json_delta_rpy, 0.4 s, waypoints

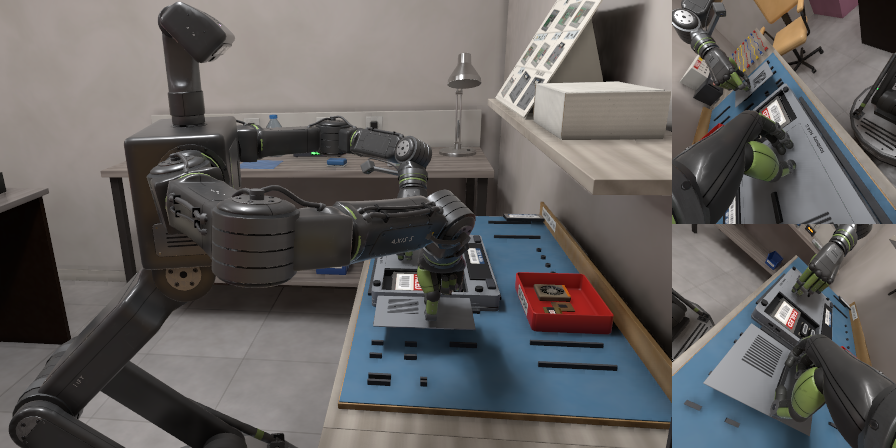R 426 -263 58, -1 -1 -100, 24 97 -1, 19, tips 16 23 107, 17 69 108, 6 45 63, -10 43 56, -22 42 51. L 446 16 60, 1 1 -100, 24 97 1, 14, tips 14 -30 126, 24 -60 126, 6 -58 126, -10 -40 66, -21 -39 60. Base. Camera 205 -1072 485, 8 95 -31, 100 -9 -3

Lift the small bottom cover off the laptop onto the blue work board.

{"right": {"position": {"x": -0.5, "y": -1.5, "z": -41.1}, "rotation": {"roll": -0.2, "pitch": 0.1, "yaw": 0.0}, "grip": 0.04, "thumb": {"thumb_x": 0.2, "thumb_y": 14.1, "thumb_z": -6.0}, "index": {"index_x": 3.4, "index_y": -17.8, "index_z": -8.9}, "middle": {"middle_x": 0.0, "middle_y": 0.0, "middle_z": -0.1}, "ring": {"ring_x": -0.3, "ring_y": -0.5, "ring_z": 0.1}, "little": {"little_x": 0.7, "little_y": -0.9, "little_z": 0.7}}, "left": {"position": {"x": -0.6, "y": 0.1, "z": -4.0}, "rotation": {"roll": -0.2, "pitch": 0.2, "yaw": -0.1}, "grip": 0.00, "thumb": {"thumb_x": 2.4, "thumb_y": -8.0, "thumb_z": -2.0}, "index": {"index_x": -0.3, "index_y": 1.9, "index_z": -0.1}, "middle": {"middle_x": 0.0, "middle_y": 0.2, "middle_z": 0.0}, "ring": {"ring_x": -0.1, "ring_y": 0.0, "ring_z": 0.1}, "little": {"little_x": 0.4, "little_y": 0.4, "little_z": 0.4}}}
